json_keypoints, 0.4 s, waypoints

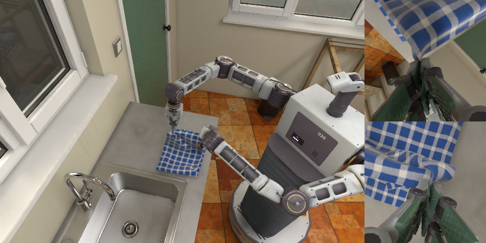R 556 -479 1081, 3 4 -100, 71 -71 -1, 3. L 441 -341 1101, -38 -64 -66, 64 -70 31, 2. Camera 974 276 2090, -35 -56 -75, -85 52 1
{"right": {"points": [552.7, -482.9, 1201.3, 548.1, -470.6, 1081.5, 564.0, -486.6, 1081.4]}, "left": {"points": [486.6, -263.9, 1180.9, 447.4, -348.5, 1104.6, 433.6, -333.3, 1098.0]}}

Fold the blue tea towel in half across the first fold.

{"right": {"points": [566.6, -458.3, 1246.6, 566.3, -437.5, 1127.8, 585.1, -453.2, 1127.5]}, "left": {"points": [539.9, -218.5, 1229.4, 492.4, -304.8, 1160.1, 479.5, -290.7, 1154.3]}}
